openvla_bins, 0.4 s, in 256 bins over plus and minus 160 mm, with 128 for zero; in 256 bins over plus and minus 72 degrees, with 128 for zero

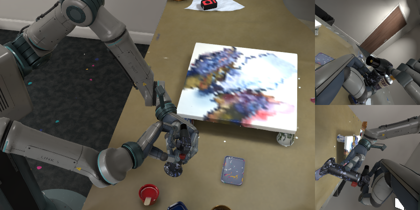R 61 103 1031, 93 22 30, 2 -84 54, 13, tips 17 26 104, 17 70 105, 6 37 87, -9 31 78, -19 33 70. L 68 139 1089, -15 83 -54, -98 -20 -4, 28, tips 13 -16 122, 22 -60 122, 4 -59 125, -14 -56 120, -28 -54 107. Camera 1831, -4 -69 -72

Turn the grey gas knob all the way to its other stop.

129 128 128 128 128 128 35 128 128 128 128 128 128 128 128 128 128 128 128 128 128 128 128 128 128 128 128 128 35 128 128 128 128 129 127 128 128 128 128 127 128 128 128 128
